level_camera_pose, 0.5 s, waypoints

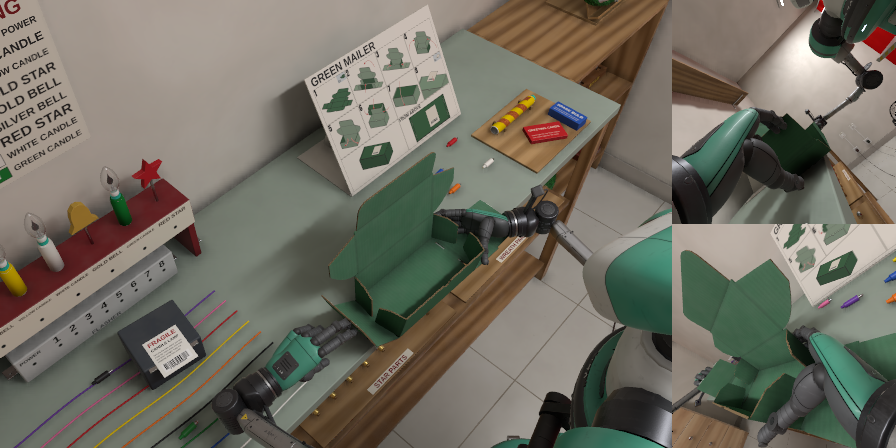R 246 1091 864, -69 9 -72, -72 2 69, 96, tips 15 -32 111, 21 124 111, 4 122 115, -13 122 112, -27 115 94. L -3 1063 600, 61 51 61, -47 85 -24, 81, tips 15 2 125, 24 -93 125, 6 -94 125, -10 -40 66, -22 -39 59. Base. Camera 1142, 0 76 64, 100 0 0
R561773466431509428428502569096t500500500i500500500m500500500r500500500l500500500 L499766400561551561453585476081t500500500i500500500m500500500r500500500l500500500 B500500500

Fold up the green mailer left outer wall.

R561774466431506427428504569096t499502501i499498501r500499500l499500500 L511766412561551561453585477075t500496500i500501500m500501500r500500501l501500500
